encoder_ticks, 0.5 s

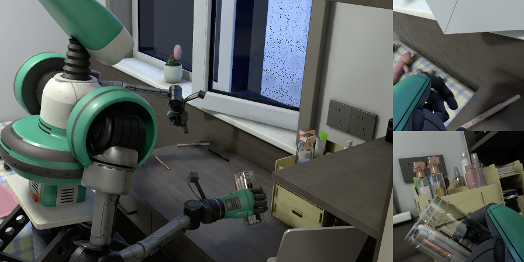R joints -15 12 -13 118 101 27 -45, 501 -187 94, 86 32 -39, 49 -71 51, 28, tips 16 20 123, 21 68 124, 5 59 124, -12 64 121, -27 78 108. L joints 77 51 -81 75 39 -71 104, 651 395 75, 21 -9 -97, -43 -90 -1, 15, tips 17 -26 107, 17 -68 108, 6 -44 74, -10 -40 66, -21 -39 59. Torso joints 229. Base. Camera -364 -1079 781, 55 75 -37, 82 -58 3
1875,2189,1905,3388,3195,2350,1537,28,16,20,123,21,68,124,5,59,124,-12,64,121,-27,78,108,2924,2624,1129,2899,2490,1245,3229,15,17,-26,107,17,-68,108,6,-44,74,-10,-40,66,-21,-39,59,229,0,0,2048

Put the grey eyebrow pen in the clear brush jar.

1875,2188,1905,3386,3192,2349,1540,13,16,49,116,21,52,120,5,50,119,-12,58,119,-26,76,108,2878,2584,1110,2788,2479,1341,3267,15,17,-26,106,17,-67,108,6,-44,74,-10,-41,66,-21,-39,59,231,0,0,2048
